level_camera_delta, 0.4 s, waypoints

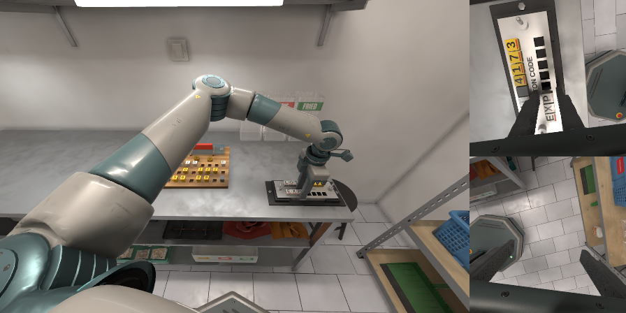R 569 313 -28, 0 100 0, 91 0 -41, 128. L 258 506 373, 0 100 0, -2 0 -100, 33. Base. Head 24 41. Camera 551, 0 66 76, 100 0 0

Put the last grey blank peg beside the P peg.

R500500500500500500500 L500490501 B500500500 E499500
